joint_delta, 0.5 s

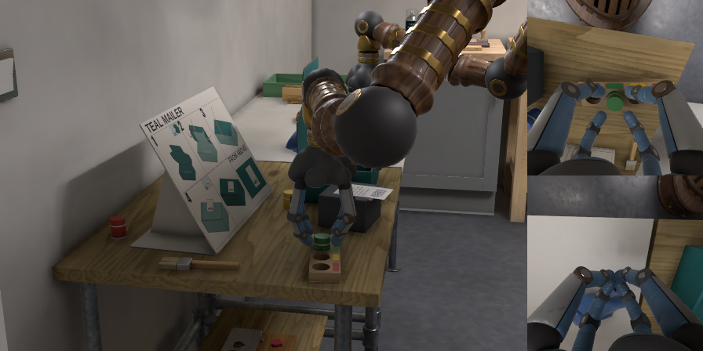R joints 42 32 -40 86 22 -111 -69, 699 -404 96, 0 0 -100, 33 94 0, 6, tips 0 -14 178, 12 -1 178, 1 11 178, -11 -2 178. L joints 89 57 -124 131 44 -90 39, 401 296 56, 0 0 -100, -97 22 0, 55, tips 0 37 179, 38 0 179, 0 -38 179, -37 0 179. Torso joints 452. Base. Camera -351 1472 600, 58 -76 -29, -80 -60 -2

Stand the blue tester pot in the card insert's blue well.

R499501500498500501500494t500502499i497500499m502497499r502500499 L403475629492584434520501t500500500i500500500m500500500r500500500 B500500500
